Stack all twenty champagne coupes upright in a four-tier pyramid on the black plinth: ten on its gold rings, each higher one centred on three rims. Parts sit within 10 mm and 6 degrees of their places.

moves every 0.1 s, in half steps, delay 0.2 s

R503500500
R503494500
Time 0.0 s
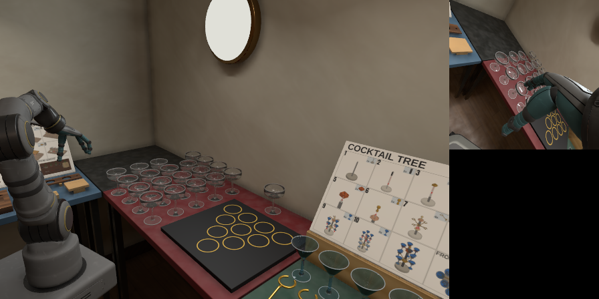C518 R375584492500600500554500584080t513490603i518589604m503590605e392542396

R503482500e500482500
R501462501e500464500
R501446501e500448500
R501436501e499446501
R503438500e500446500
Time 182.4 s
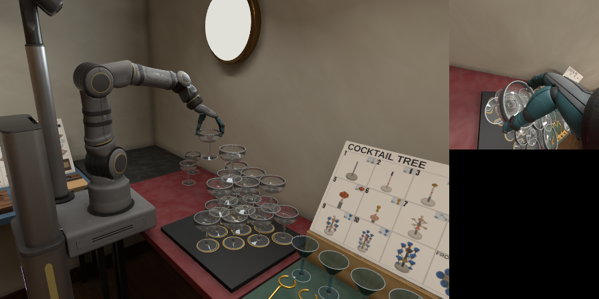C518 R489572528499600500600501494077t513493604i518583604m504583605e408520470

R601454415501528498500
R602460410500528500500
R602464409498528499500
R602474406498528499500
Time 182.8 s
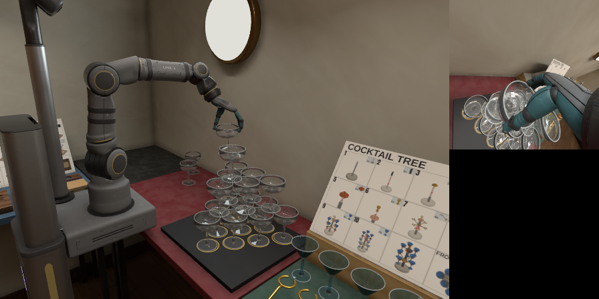C518 R508563512499600501597501476077t513493604i518583604m504583605e413519480

R600484405499528497500
R596500405499526497500
R588514410499524497500
R567530427
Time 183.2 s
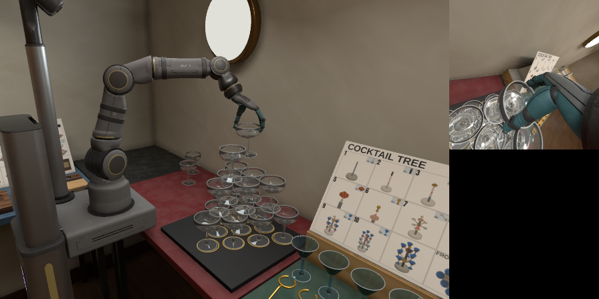C518 R525560496499600500592501460077t513493604i518583604m504583605e424522491

R541540448500510500500
R508542470
R488538484
R484526496t501531502
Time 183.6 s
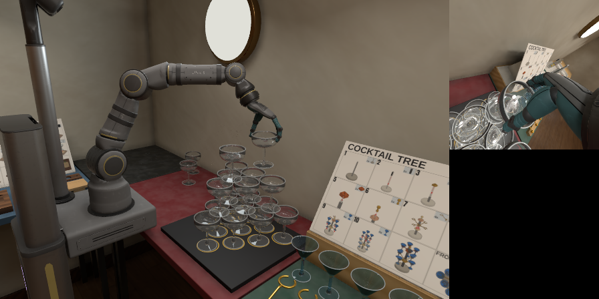C518 R534565486499600500588501453077t513493604i518583604m504583605e431526494

R491514500
hold
hold
hold
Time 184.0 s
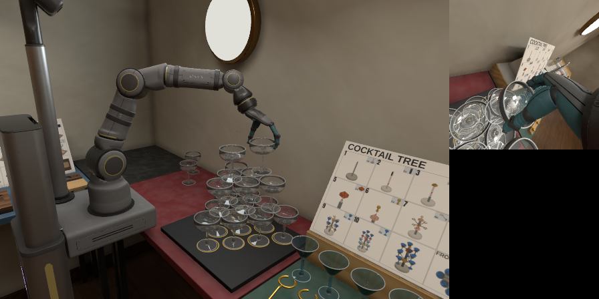C518 R532569484500600500588500453077t513493604i518583604m504583605e429525493

R500498500
hold
hold
R498498499
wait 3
Rt501530502i499474500
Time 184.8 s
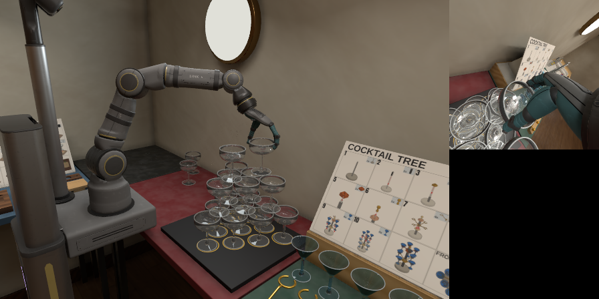C518 R532569484500600500588500453077t513493604i518582604m504583605e429524493

hold
R498504499
R492514498496500502500
R489522496495500504500
R489524496
R494518499t500514503i500487502m500496501
R497512501t500501500i500500501m500500501
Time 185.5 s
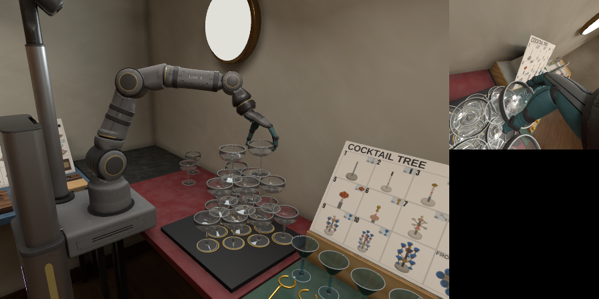C518 R531571484498600498588501453077t513493604i518582605m504583605e428524493

R500506500t500499500i500501500m500501500
Ri500501500m500502500
Rt500499500i500501500m500502500
Rt500499500i500502500m500503500
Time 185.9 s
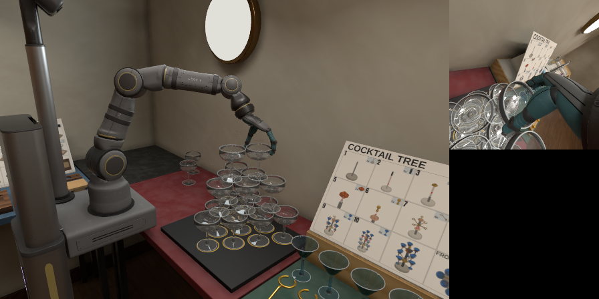C518 R530574484498600498588501453080t513490603i518585605m504584606e428524493

Rt500494497i500510497m500508498
Rt500492496i499510497
Rt500495497i500506497
Rt500500499i500500499
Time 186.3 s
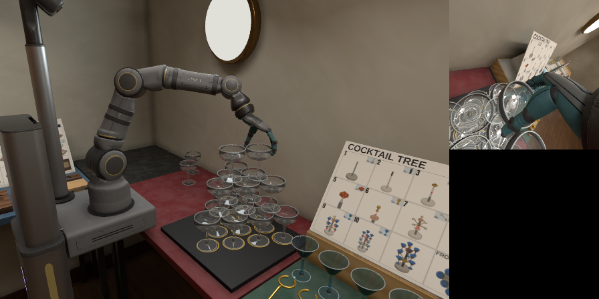C518 R530574484498600498588501453080t513488603i518588604m504588605e428524493

R500482500501500498500t500503501
R500454500505500496500
R495428504505498496500i500502499
R490418513504494498500
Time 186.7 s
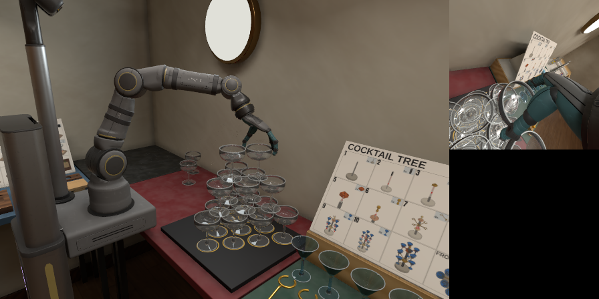C518 R530573484498600498588501453080t513485601i518591604m504593604e427524492

R478428534501488498500t500498499i500505497m500503498
R466444556500482500500i500505497
R452466581500476500500i500505497
R439486599500472500500
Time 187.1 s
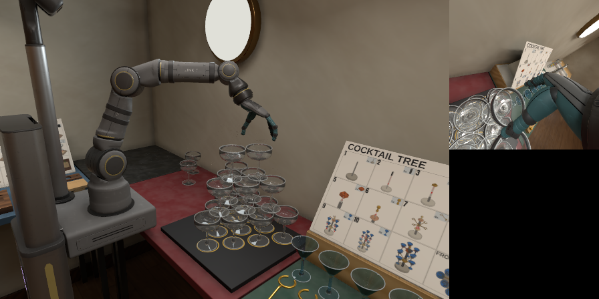C518 R528561486500600500590500456080t513486601i518590604m504594603e426523491

R433504609500470500500
R430520612500470500500
R431534610499470502500
R434548608501470503500
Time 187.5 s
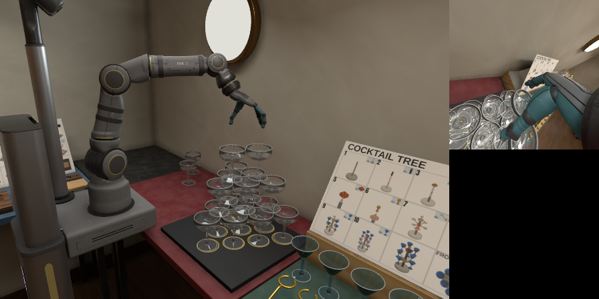C518 R517557504501600500596499472080t513484600i517592603m503596602e416520484

R435556606501468503500
R436562604502468501500
R437564602500468500500
R435564601502470501500
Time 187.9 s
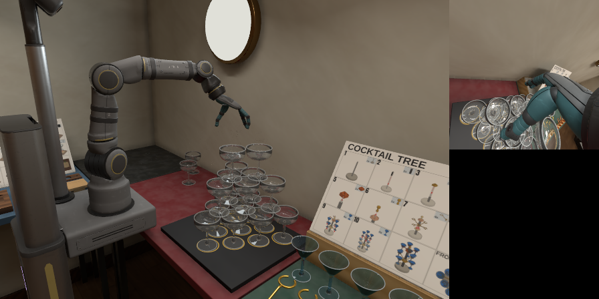C518 R507564520500600500599500488080t513484600i517592603m503596602e413519481

R437564602502470501500
R437564602502470501500
R438564601500468500500
R437564602500468500500
